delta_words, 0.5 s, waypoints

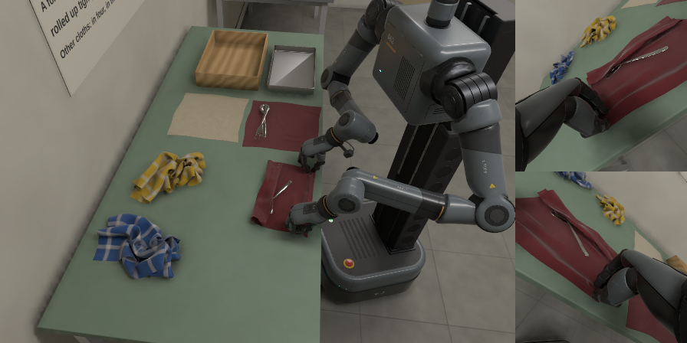R 186 946 894, -1 100 -1, -99 -1 15, 3, tips 17 35 124, 24 54 125, 6 55 125, -13 40 67. L 136 946 650, 0 100 0, 98 0 -18, 10, tips 17 -32 124, 25 -58 124, 6 -58 124, -13 -40 67. Base. Camera 963, 1 73 68, 100 -1 0

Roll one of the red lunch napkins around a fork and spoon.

R left 6 down 3 away 1 tipaway 0 close 3t500511500i499494499m500492500r500500500 L left 5 down 3 away 1 tipaway 0 close 10t500491500i500509500m500510500r500500500 B500500500
